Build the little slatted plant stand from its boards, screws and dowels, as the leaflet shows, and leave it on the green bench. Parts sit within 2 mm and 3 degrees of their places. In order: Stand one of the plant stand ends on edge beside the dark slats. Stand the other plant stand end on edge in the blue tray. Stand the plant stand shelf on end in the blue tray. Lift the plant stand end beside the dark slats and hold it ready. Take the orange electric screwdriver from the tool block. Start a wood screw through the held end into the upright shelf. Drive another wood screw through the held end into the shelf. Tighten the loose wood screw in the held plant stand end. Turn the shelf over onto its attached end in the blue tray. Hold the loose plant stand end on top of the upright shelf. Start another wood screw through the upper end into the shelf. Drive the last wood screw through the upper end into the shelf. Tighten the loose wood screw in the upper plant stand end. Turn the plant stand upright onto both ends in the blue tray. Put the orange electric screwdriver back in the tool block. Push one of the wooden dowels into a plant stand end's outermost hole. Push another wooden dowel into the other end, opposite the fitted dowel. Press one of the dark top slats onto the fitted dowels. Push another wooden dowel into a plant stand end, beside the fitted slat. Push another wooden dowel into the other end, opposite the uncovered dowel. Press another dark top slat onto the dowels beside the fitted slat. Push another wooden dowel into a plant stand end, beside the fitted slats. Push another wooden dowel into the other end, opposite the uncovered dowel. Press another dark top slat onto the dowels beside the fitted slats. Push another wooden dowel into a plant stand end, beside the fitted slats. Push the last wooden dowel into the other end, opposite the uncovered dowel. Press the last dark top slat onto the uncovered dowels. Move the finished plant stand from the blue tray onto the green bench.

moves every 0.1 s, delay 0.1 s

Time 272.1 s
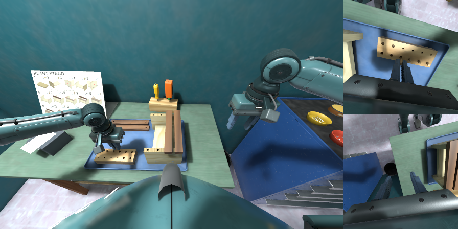C545 R565579319500600500400500501050e629536281 L441614319500600501400500501006e382545276 E500545

L509445507
L522456519
L535472530
L544486537e539493547
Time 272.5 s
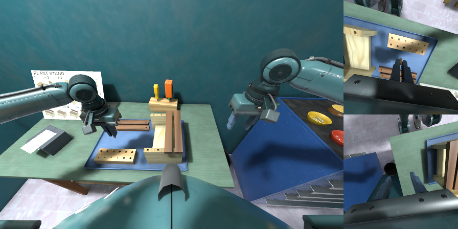C545 R565579319500600500400500501050e629536282 L446594324501600500400501501006e385540281 E500545

L547496539
L547500540
R500500500 L547501540
L548501540
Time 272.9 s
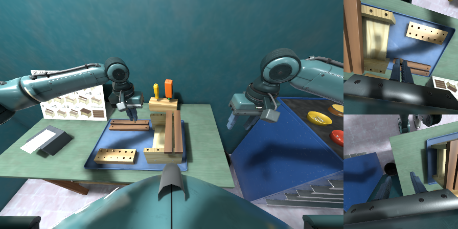C545 R565579319500600500400500501050e629536282 L466590340500600499400500501006e403539301 E500545

L547502540
L543505537
L537510531
L522516519
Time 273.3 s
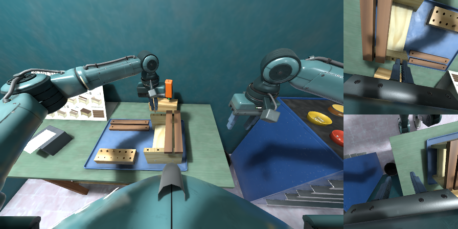C545 R565579319500600500400500501050e629536281 L485591358500600499400500501006e427539312 E500545

L507519508e512506503
L500514502
hold
hold
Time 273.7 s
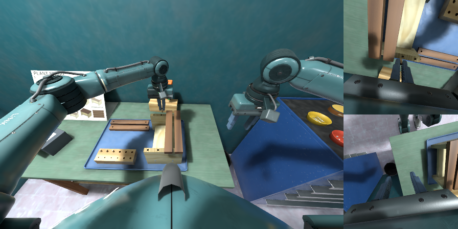C545 R565580319500600500400500501050e629536281 L491598363500600500400500501006e434542314 E500545

hold
L497504499
L494508498
L496509499
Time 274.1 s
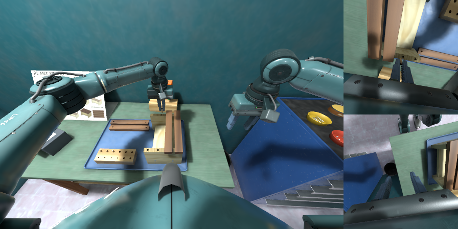C545 R565580319500600500400500501050e629536281 L491598363500600501400500501006e434542314 E500545

L499509500
L500510500
L500509500
hold
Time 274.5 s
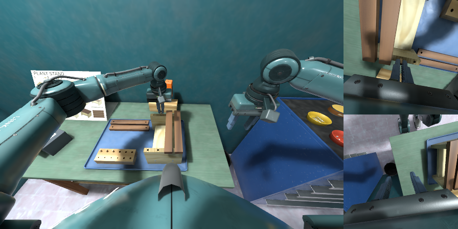C545 R565580319500600500400500501050e629536281 L489602362500600500400500501006e433544314 E500545

L500505500
hold
hold
L500500500
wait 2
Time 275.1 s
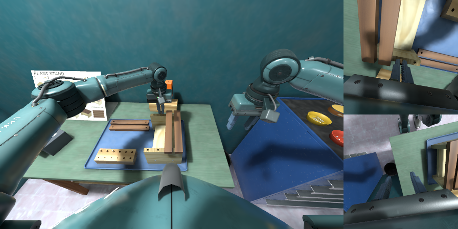C545 R565580319500600500400500501050e629536281 L490603362500600501400500501006e433545314 E500545

hold
L500500501500500500510
hold
hold
hold
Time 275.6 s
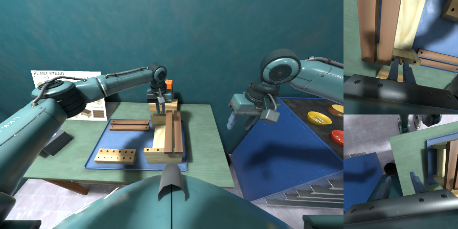C545 R565580319500600500400500501050e629536281 L490603363500600501400500501016e433545314 E500545

hold
L500497499
L500494499
L499491500
L499491500
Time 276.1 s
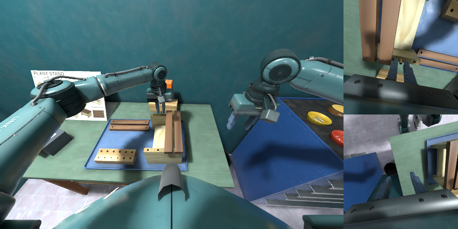C545 R565580319500600500400500501050e629536281 L490601362500600501400500501016e433544314 E500545

L500494500
hold
hold
L500500500499500500484
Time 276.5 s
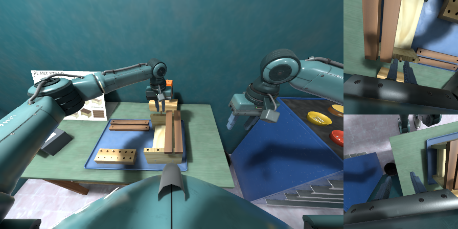C545 R565580319500600500400500501050e629536281 L489599362500600501400500501016e433543314 E500545

L500501499
L500502499500500500500
L500503500
L500504500
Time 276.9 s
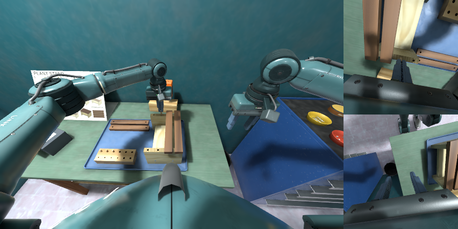C545 R565580319500600500400500501050e629536281 L489599362500600500400500501000e433543314 E500545

L501507499
L500509499
L500512499
L500516498
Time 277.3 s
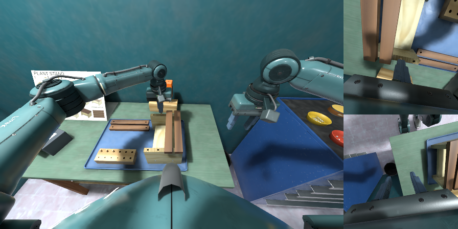C545 R565580319500600500400500501050e629536282 L489601362500600501400500501000e433544314 E500545

L501518498
L501521498
L500524497
L500526497
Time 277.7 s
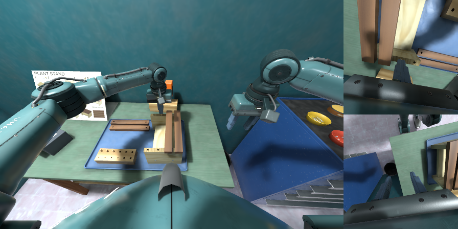C544 R565580319500600500400500501050e629537282 L490603363500600502400500501000e433545314 E500545

L500528497
L501527497
hold
hold
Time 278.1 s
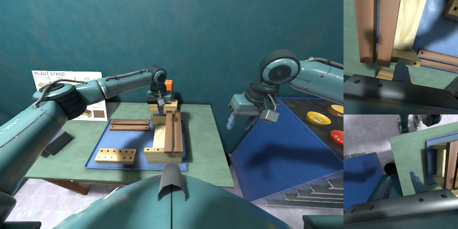C544 R565580319500600500400500501050e629537282 L489604363500600502400500501000e433546315 E500545

L500514496498500500520
L499501496
L493485492e491489500
L484470486
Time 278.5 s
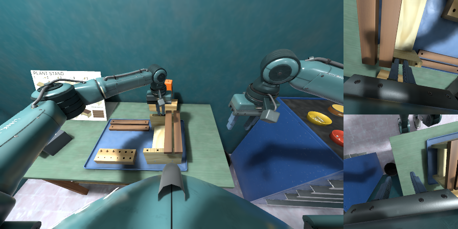C545 R565580319500600500400500501050e629536281 L489603361500600501400500501017e432546313 E500545

L471476475
L460492467
L454500463
L453500461
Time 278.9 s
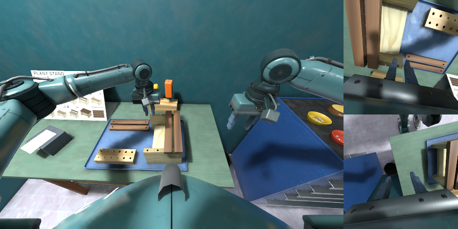C545 R565579319500600500400500501050e629536281 L473595347501600501400501501020e411542305 E500545

L454500461e452497467
L454501462499500501500e456496464
L454504462e458499459
L454509464e461501455
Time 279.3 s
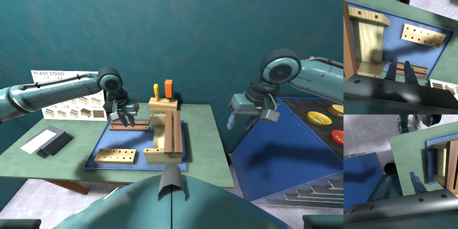C545 R565580319500600500400500501050e629536281 L453596330500600501400500501020e391542289 E500545

L457521470e467502456
L462534477
L473542488
L482543496
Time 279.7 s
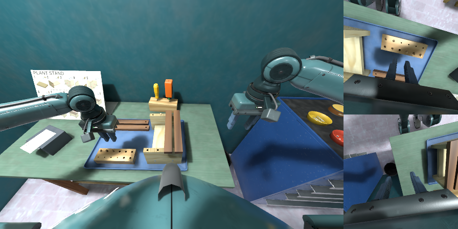C545 R565579319500600500400500501050e629536281 L439606320500600500400500501020e381542275 E500545

L489535500
L493523500
L497511500
hold
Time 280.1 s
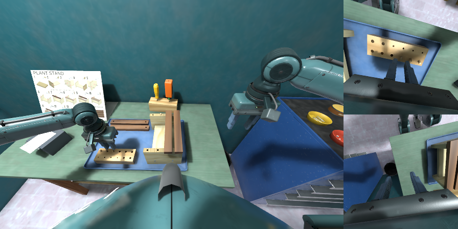C545 R565579319500600500400500501050e629536281 L434619319500600500400500501020e380546272 E500545

hold
hold
L500507500
L500513500
L500515500
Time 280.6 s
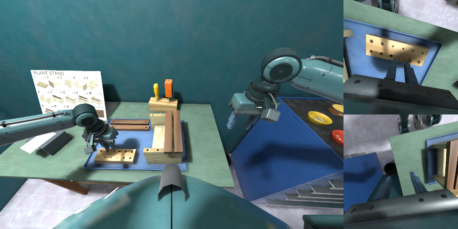C545 R565579319500600500400500501050e629536281 L434622319500600500400500501020e380548272 E500545

L501513499
hold
L500502500
hold
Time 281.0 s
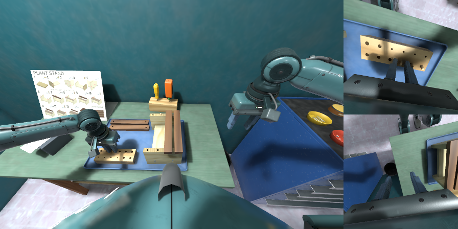C545 R565579319500600500400500501050e629536281 L434626319500600500400500501020e381549272 E500545

hold
L500500500500500500480
hold
hold
hold
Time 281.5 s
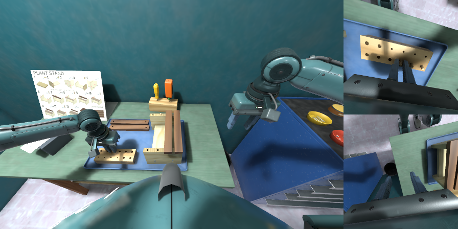C545 R565579319500600500400500501050e629536281 L434626319500600500400500501007e381549272 E500545

hold
hold
L500490501
L500478501
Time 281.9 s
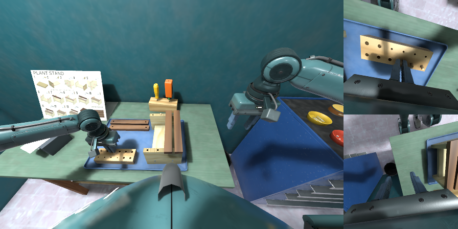C545 R565579319500600500400500501050e629536281 L434625319500600500400500501006e381549272 E500545

L499467500
L500459499
L502452499e497481498
L506449499e499481502
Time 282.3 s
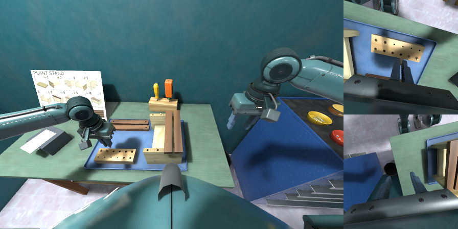C545 R565579319500600500400500501050e629536281 L434610319500600501400500501006e379545270 E500545

L520454497
L535465494
L547480493
L554492492
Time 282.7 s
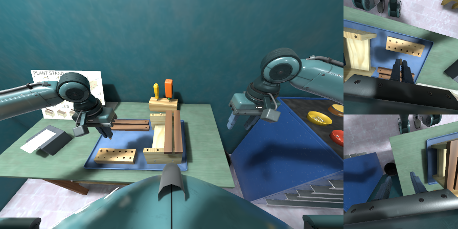C545 R565579319500600500400500501050e629536281 L445591318500600501400500501006e381539276 E500545

L556498492
L557500491
L556501491500500499500
L555501492
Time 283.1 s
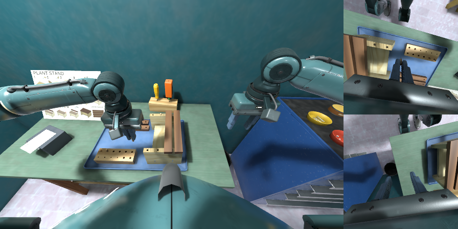C545 R565579319500600500400500501050e629536281 L473591314499600500400499501006e401540299 E500545

L549506492e543501528
L539511493
L522515496
L507516499
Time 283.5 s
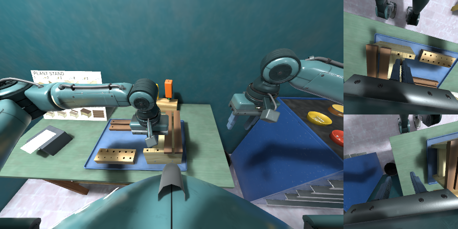C545 R565579319500600500400500501050e629536281 L490595312499600500400499501006e416542308 E500545

L500511500
hold
hold
hold
L501504500
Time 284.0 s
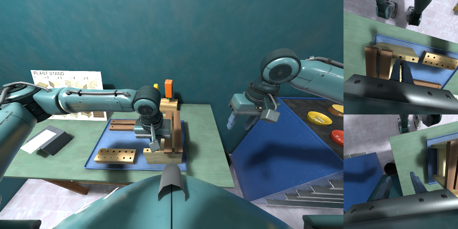C545 R565579319500600500400500501050e629536281 L490598311500600500400500501006e416544308 E500545

L502508499
L501509499
L500508500
L500508500
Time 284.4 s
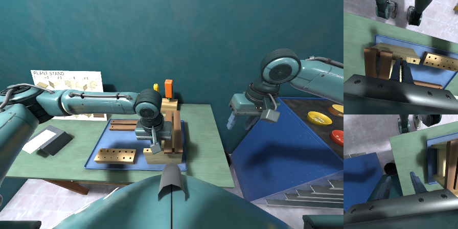C545 R565579319500600500400500501050e629536281 L490601311500600500400500501006e416546308 E500545

L500508500
hold
hold
hold
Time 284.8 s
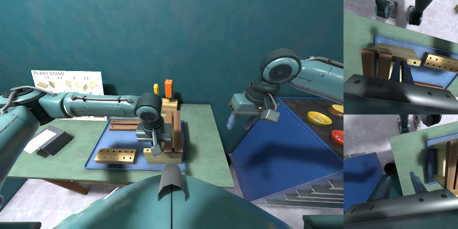C545 R565579319500600500400500501050e629536281 L490603311500600501400500501006e416546308 E500545

L500500500
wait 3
L500500501500500500510
hold
L500500500
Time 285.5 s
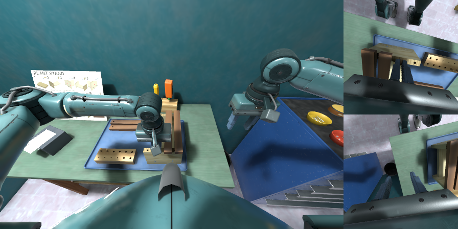C545 R565579319500600500400500501050e629536281 L490603311500600501400500501015e416546308 E500545

hold
L500499500
L500495500
L500492500
L500491500
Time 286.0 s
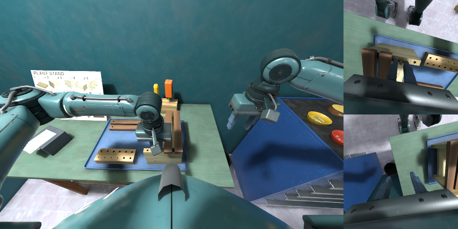C545 R565579319500600500400500501050e629536281 L490602311500600501400500501016e416546308 E500545

L500492500
hold
hold
L500500500
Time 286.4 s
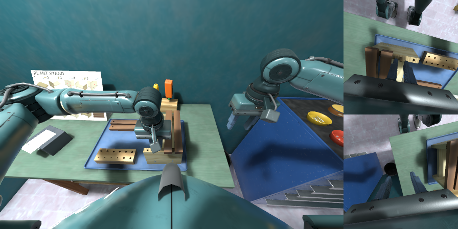C545 R565579319500600500400500501050e629536281 L490599311500600501400500501016e416544308 E500545

hold
L500500500500500500484
L500501500
hold
L500502499
